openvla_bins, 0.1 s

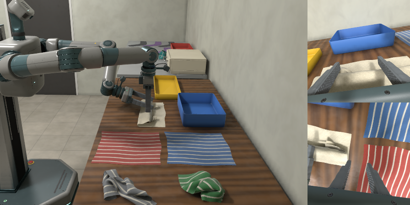R -27 24 1408, -2 93 37, 1 37 -93, 45. L -15 2 1652, 94 32 13, 0 37 -93, 109. Base. Camera 676, 2 -93 -37

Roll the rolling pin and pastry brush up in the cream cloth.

128 128 128 128 128 128 89 126 130 129 128 128 128 218 128 128 128
